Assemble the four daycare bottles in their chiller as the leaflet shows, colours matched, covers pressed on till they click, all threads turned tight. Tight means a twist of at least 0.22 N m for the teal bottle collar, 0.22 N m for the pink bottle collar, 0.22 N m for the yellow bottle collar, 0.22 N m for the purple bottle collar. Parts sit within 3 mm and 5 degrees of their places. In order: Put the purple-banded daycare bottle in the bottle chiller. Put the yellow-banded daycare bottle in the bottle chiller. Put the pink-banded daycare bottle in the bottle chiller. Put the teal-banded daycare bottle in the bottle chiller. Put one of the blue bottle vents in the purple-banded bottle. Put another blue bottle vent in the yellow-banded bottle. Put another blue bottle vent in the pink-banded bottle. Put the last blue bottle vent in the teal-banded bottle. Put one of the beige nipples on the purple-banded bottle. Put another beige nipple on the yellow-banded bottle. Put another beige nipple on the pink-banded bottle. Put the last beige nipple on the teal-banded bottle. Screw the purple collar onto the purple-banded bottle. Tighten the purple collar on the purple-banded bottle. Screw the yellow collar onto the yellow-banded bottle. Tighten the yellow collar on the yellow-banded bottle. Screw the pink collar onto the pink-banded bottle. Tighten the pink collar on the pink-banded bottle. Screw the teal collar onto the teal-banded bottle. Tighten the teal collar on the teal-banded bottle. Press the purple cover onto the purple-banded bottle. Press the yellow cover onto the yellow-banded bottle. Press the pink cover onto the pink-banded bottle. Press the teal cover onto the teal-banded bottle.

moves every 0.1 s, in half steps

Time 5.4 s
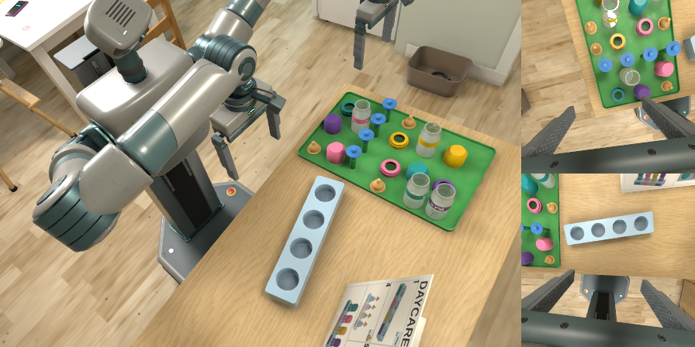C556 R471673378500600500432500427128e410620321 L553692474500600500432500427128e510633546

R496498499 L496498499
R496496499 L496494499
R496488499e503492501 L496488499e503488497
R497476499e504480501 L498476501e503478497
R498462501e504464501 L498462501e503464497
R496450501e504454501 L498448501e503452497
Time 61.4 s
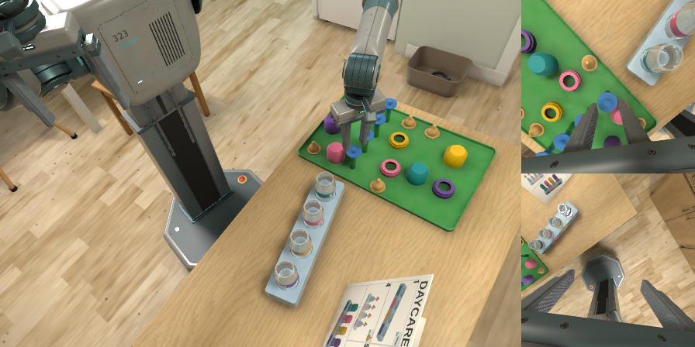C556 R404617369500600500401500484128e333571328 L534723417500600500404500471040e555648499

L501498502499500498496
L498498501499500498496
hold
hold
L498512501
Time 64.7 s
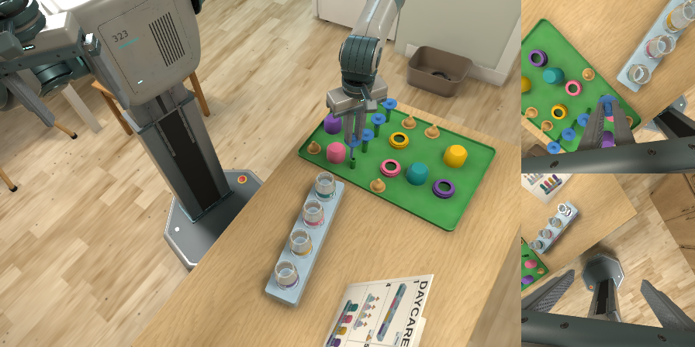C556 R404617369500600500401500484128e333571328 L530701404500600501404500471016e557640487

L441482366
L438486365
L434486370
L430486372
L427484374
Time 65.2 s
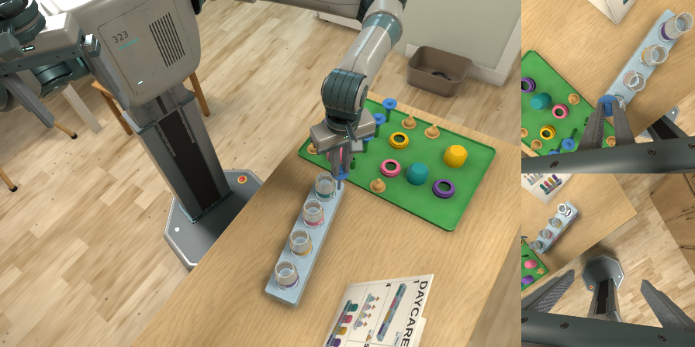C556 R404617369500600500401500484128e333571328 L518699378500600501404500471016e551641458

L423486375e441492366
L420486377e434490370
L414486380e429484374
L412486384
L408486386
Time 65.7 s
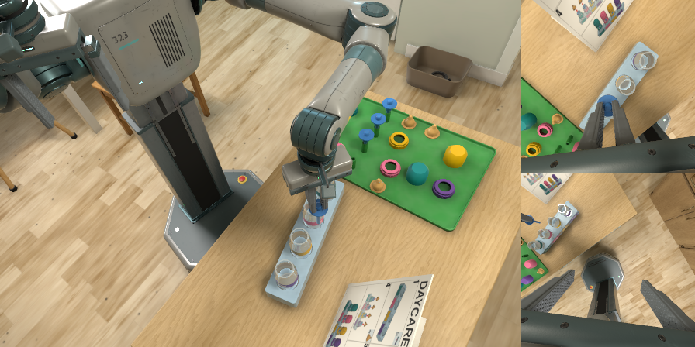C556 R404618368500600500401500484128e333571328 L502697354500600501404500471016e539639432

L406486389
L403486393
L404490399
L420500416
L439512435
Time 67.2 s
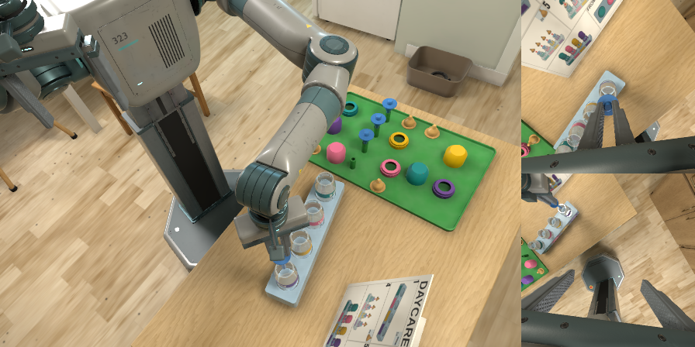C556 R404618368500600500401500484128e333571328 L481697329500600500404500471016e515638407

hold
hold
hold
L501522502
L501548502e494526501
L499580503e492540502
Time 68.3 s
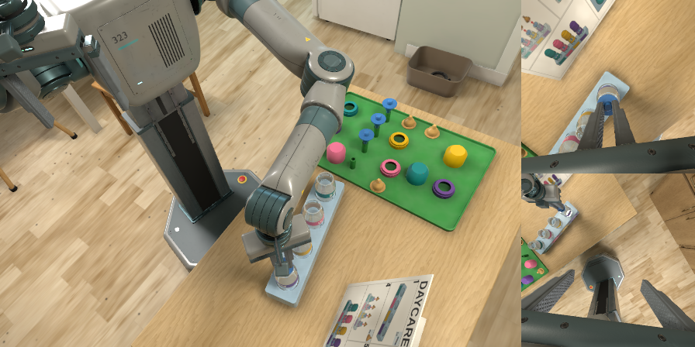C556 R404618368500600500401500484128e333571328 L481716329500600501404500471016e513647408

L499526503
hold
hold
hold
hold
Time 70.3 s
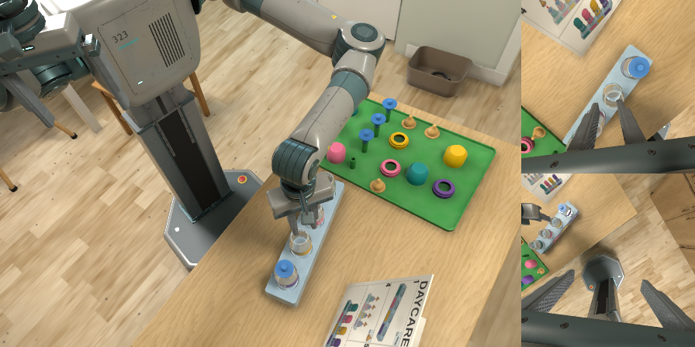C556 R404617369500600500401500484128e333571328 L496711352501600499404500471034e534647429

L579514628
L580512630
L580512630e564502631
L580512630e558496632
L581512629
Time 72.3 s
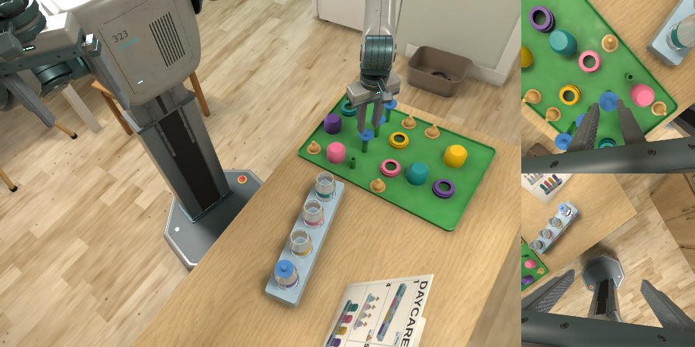C556 R404618369500600500401500484128e333571328 L546723431500600500404500471034e554643515

hold
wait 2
L497498499
L496498497
hold
hold
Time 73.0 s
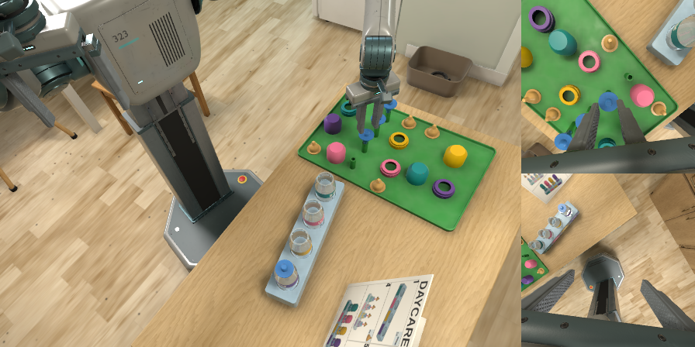C556 R404617369500600500401500484128e333571328 L545723431500600500404500471034e554643515

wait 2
L498512501
L496526502
L496534502
L496532502
L498520501
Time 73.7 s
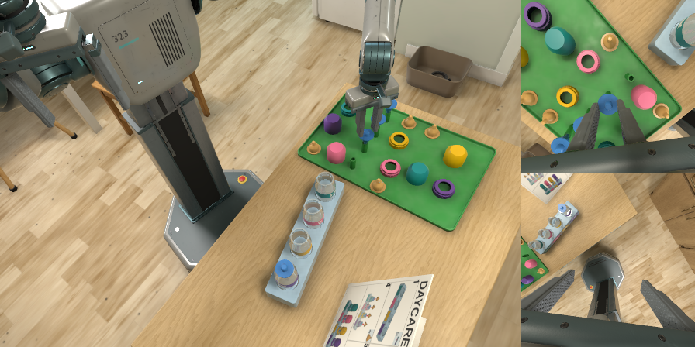C556 R404617369500600500401500484128e333571328 L545727431500600500404500471034e554645514

hold
L497502499
L497500499500500500496
hold
L498498501500500500496
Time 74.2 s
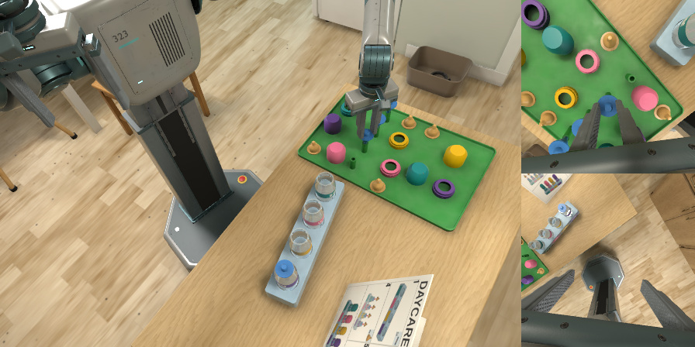C556 R404617369500600500401500484128e333571328 L545729431500600500404500471030e554645514

hold
L498498501500500500496
hold
L498498501500500500496
hold
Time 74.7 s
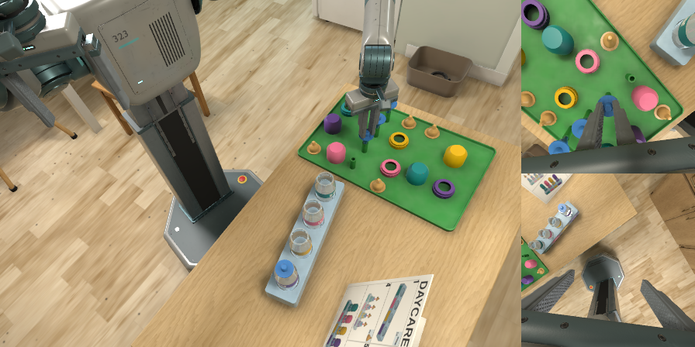C556 R404617369500600500401500484128e333571328 L545729431500600500404500471018e554645514

L496498502499500498496
hold
L496498502500500500496
hold
hold
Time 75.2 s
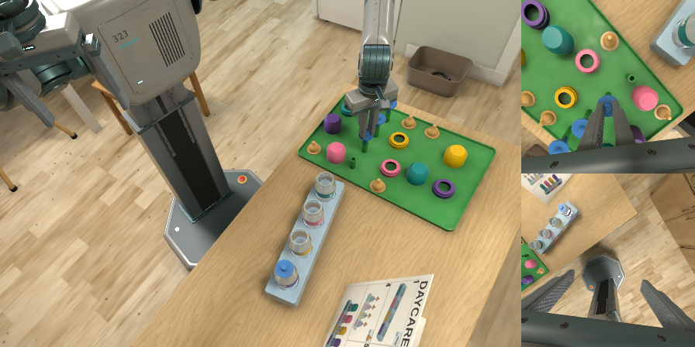C556 R404617369500600500401500484128e333571328 L545729431500600500404500471016e554645514

hold
L498472501
L497442499
L496400497
L492374493
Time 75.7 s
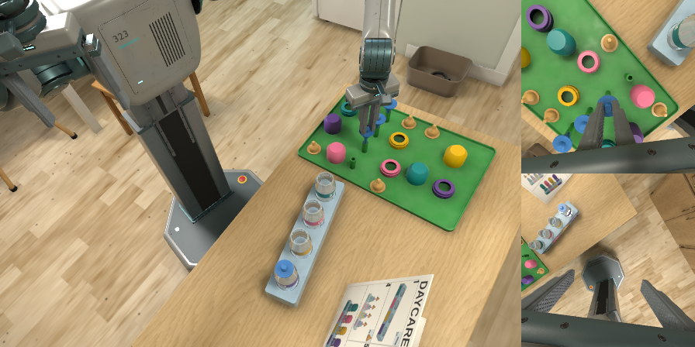C556 R404617369500600500401500484128e333571328 L545722431500600500404500471016e554643515

L481362476e512454476
L464368453500500500500e515458442
L447394424e517472408
L430424401e515484379
L419454385
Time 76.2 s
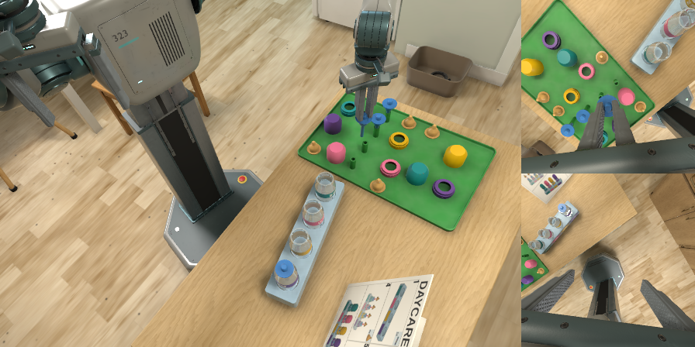C556 R404617369500600500401500484128e333571328 L539699421500600500404500471016e557636504

L412474377
L411484375
L411490373
L411492373
L411494373
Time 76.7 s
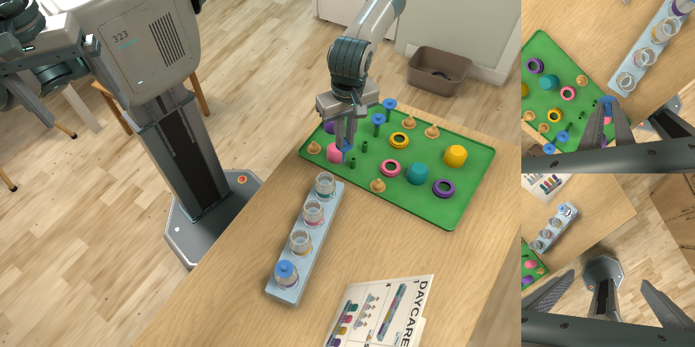C556 R404617369500600500401500484128e333571328 L522696396500600501404500471016e556637474

L411494373e457502349
L411494373e450496353
L411496373
L411498373
L412498375
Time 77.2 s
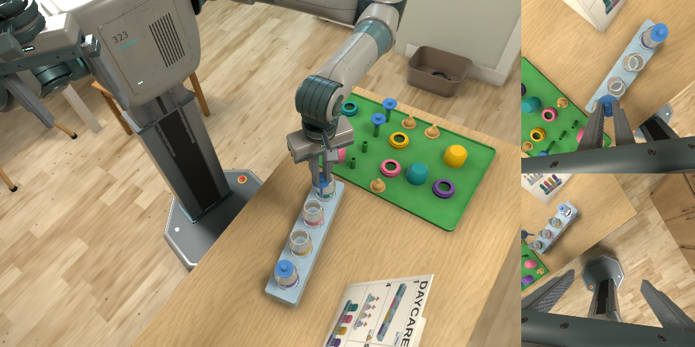C556 R404618369500600500401500484128e333571328 L505695371500600501404500471016e546637444

L413500378
L424506395
L440510416
L464508449
hold
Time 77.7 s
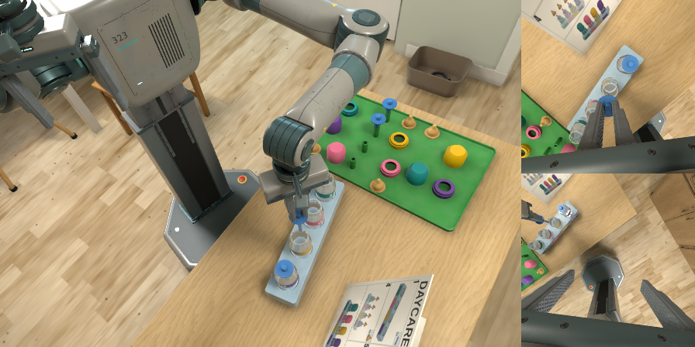C556 R404618368500600500401500484128e333571328 L491697351500600501404500471016e533638424

L495500494
hold
hold
hold
L499524503
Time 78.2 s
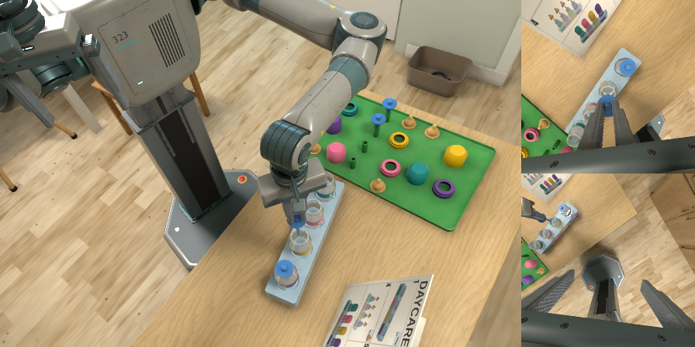C556 R404617369500600500401500484128e333571328 L491697349500600500404500471016e532638423

L500550504
L500582504e496542505
L502596504
L500590504
L500576504
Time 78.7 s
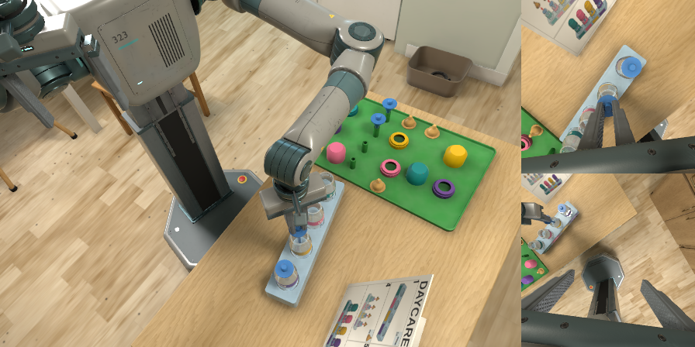C556 R404618368500600500401500484128e333571328 L491711349500600500404500471016e531645424

L499556503
L499542503
L499526503
hold
hold
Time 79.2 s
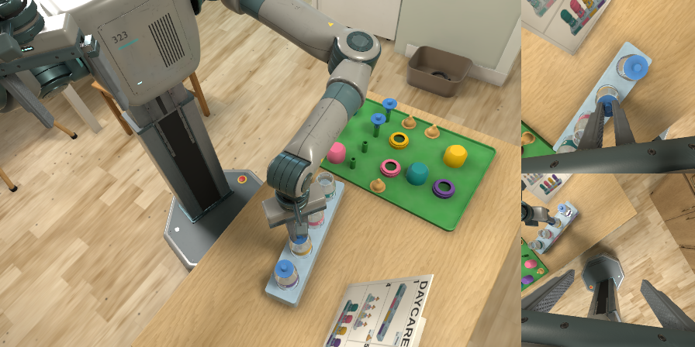C556 R404618368500600500401500484128e333571328 L491719349500600500404500471016e530650425

hold
hold
hold
L500500504
L501500506
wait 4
L502498504
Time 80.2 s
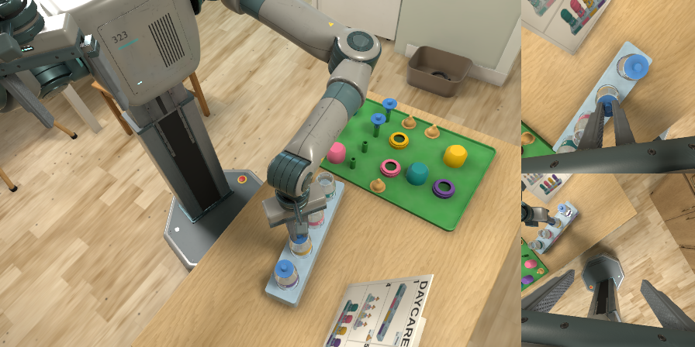C556 R404618368500600500401500484128e333571328 L491720350500600500404500471016e531650425

L504498503500500500518
hold
hold
hold
L500494504
L501472506
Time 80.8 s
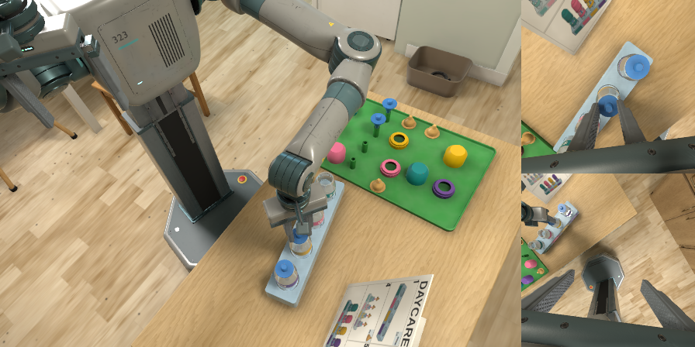C556 R404618368500600500401500484128e333571328 L491720350500600500404500471034e531650425

L508450516
L530444545
L556456581
L575478612e574486601
L585496627
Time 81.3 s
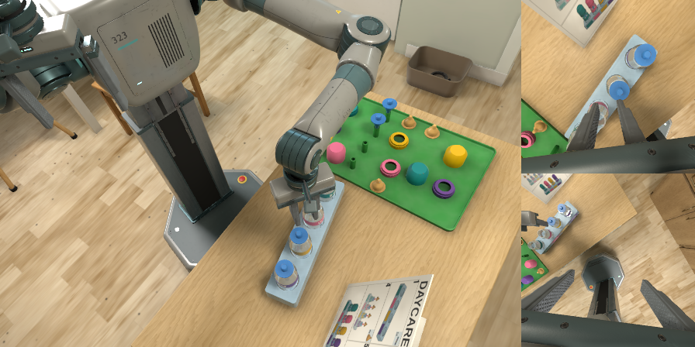C556 R404618368500600500401500484128e333571328 L497712359500600499404500471034e538647434

L590506631
L590510631
L588512632
L587512631
L588512632e541490643
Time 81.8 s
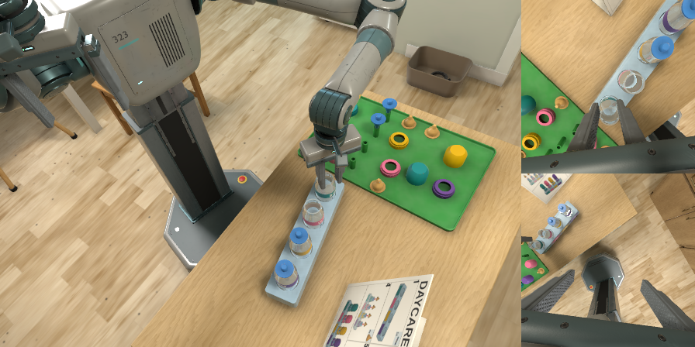C556 R404618369500600500401500484128e333571328 L515714384500600499404500471034e551647462

L588512632
L588510632
L588510632
L590510631
L590512631
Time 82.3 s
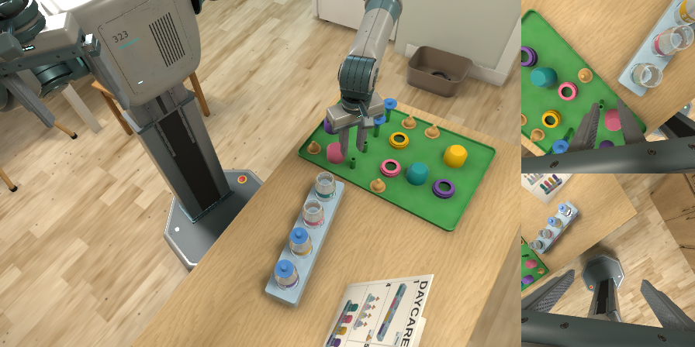C556 R404617369500600500401500484128e333571328 L532716410500600499404500471034e556644492

L587512631
L587512631
L586512629e481470632
L584512625
L571520605
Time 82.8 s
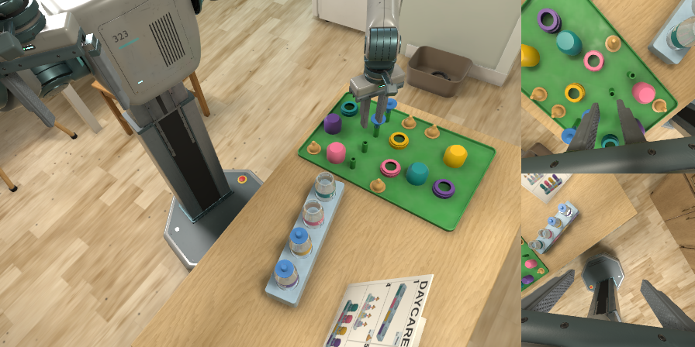C556 R404617369500600500401500484128e333571328 L550719435500600499404500471034e554639519

L553526583
L531522549
hold
L505504509
hold
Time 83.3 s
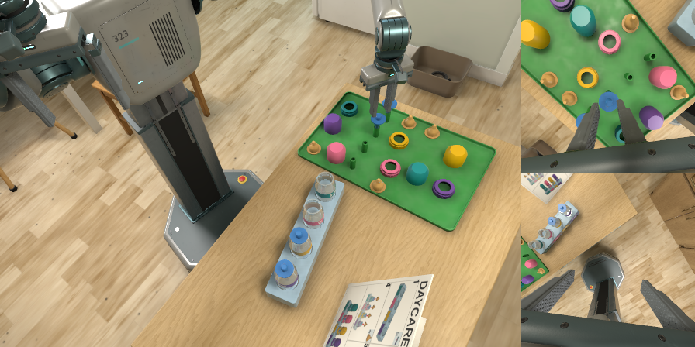C556 R405617369500600500401500484128e333571328 L557723445500600500404500471034e551638529

hold
hold
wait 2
L496496497
L495496496
hold
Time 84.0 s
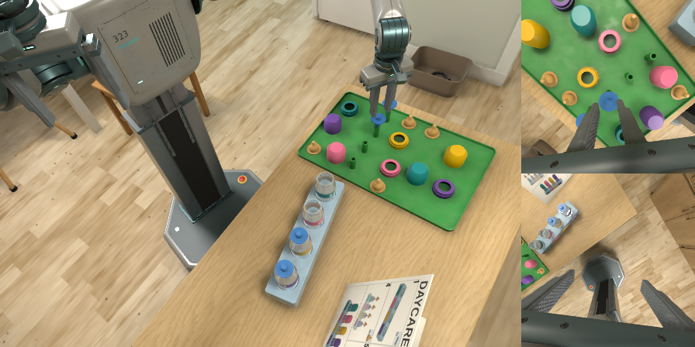C556 R404617369500600500401500484128e333571328 L557723445500600500404500471034e551638529

hold
hold
hold
L496512502
L496526502
L496534502
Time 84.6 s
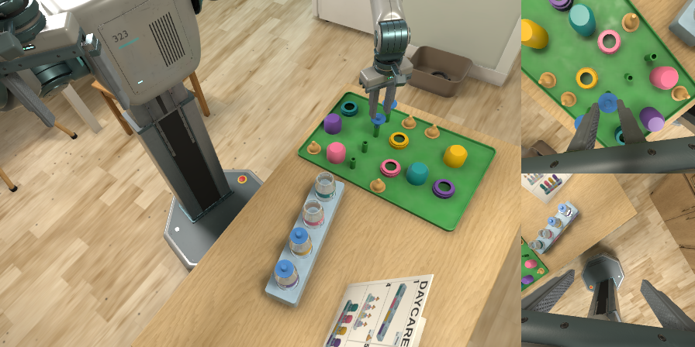C556 R404617369500600500401500484128e333571328 L556725445500600500404500471034e551639528

L498532501
L498520501
hold
hold
L496500502500500500496
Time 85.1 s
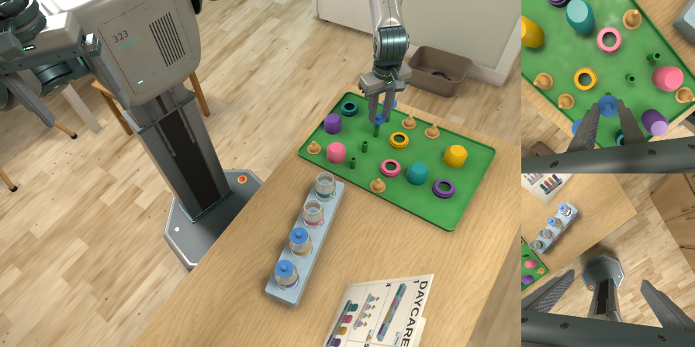C556 R404617369500600500401500484128e333571328 L556729445500600500404500471034e551640528

hold
L498498501500500500496
hold
L498496501500500500496
hold
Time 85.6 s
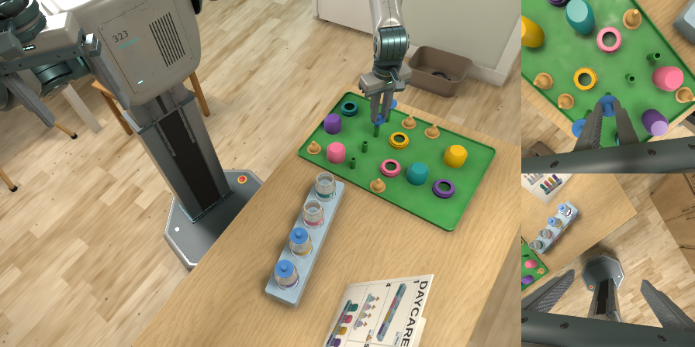C556 R404617369500600500401500484128e333571328 L556729445500600500404500471022e551640528

L498498501500500500496
hold
L498498501499500498496
hold
L496498502502500499496
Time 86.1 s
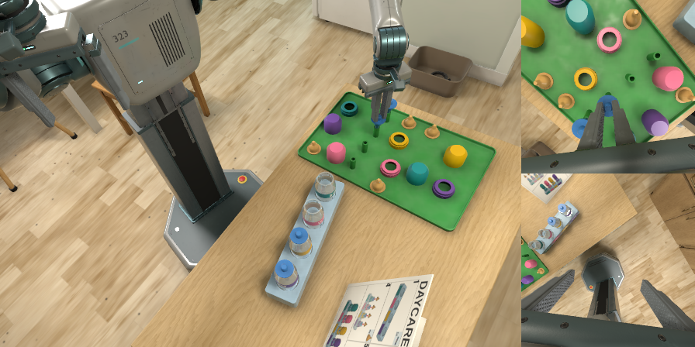C556 R404617369500600500401500484128e333571328 L556729445500600500404500471016e551640528

hold
hold
L497498499500500500500
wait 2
L498472501
L498444501
